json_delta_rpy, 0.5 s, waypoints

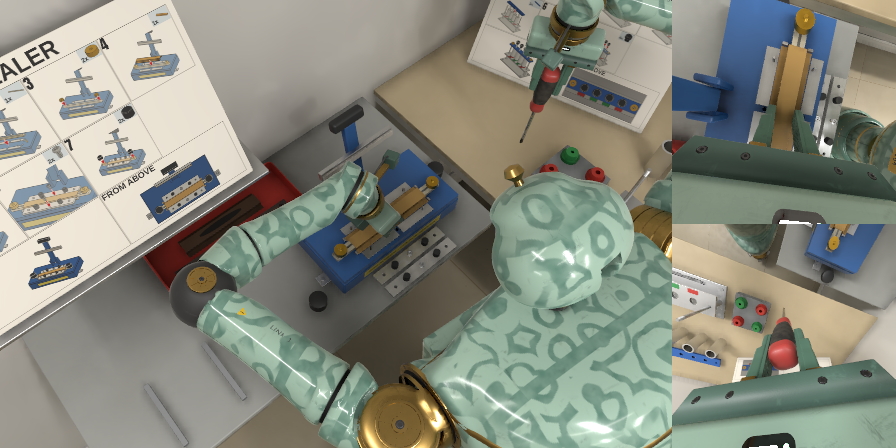R 409 -316 285, 0 0 -100, 78 63 0, 29. L 438 -16 72, 4 -44 -90, -99 -11 1, 24. Base. Camera 1 392 1096, 41 -27 -87, -55 -83 1

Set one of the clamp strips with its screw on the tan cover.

{"right": {"position": {"x": -0.1, "y": 0.1, "z": 0.2}, "grip": 0.00}, "left": {"position": {"x": -0.2, "y": 0.5, "z": -0.6}, "rotation": {"roll": 0.1, "pitch": 0.1, "yaw": 0.0}, "grip": 0.35}, "base": {"forward": 0.1, "left": -0.1, "turn_left": 0.0}}
